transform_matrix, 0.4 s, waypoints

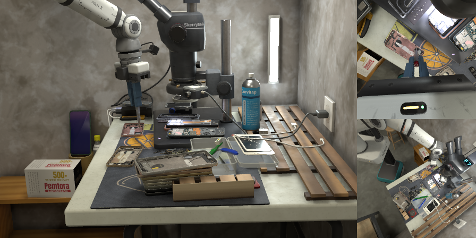R 67 726 99, 4 5 -100, 100 -2 4, 10. Camera 1230 -196 450, -70 66 -27, 69 72 -4
matrix: 0.017 0.999 0.043 0.067 0.999 -0.019 0.049 0.726 0.050 0.042 -0.998 0.099; gripper: 0.010

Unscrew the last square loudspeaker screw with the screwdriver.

matrix: -0.781 0.624 0.038 0.069 0.625 0.780 0.043 0.727 -0.003 0.057 -0.998 0.097; gripper: 0.001
